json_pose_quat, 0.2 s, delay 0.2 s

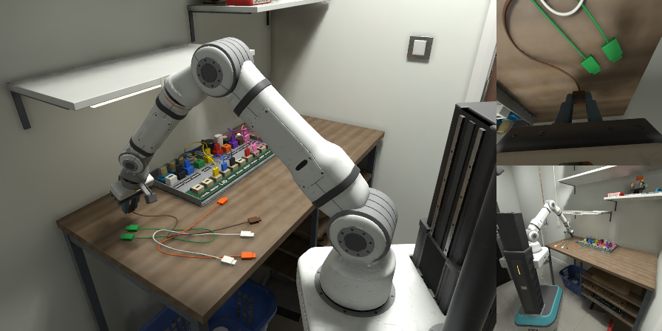R 638 -337 53, 34 -30 -89, 65 76 -1, 21. Base. Camera 268 553 651, 1 -88 -47, -100 1 -4
{"arm": {"position": [0.638, -0.337, 0.053], "rotation": [0.215, 0.336, 0.913, -0.085], "gripper": 0.021}, "base": [0.000, 0.000, 0.000]}

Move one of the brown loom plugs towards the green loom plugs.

{"arm": {"position": [0.684, -0.291, 0.036], "rotation": [0.216, 0.236, 0.946, -0.054], "gripper": 0.000}}
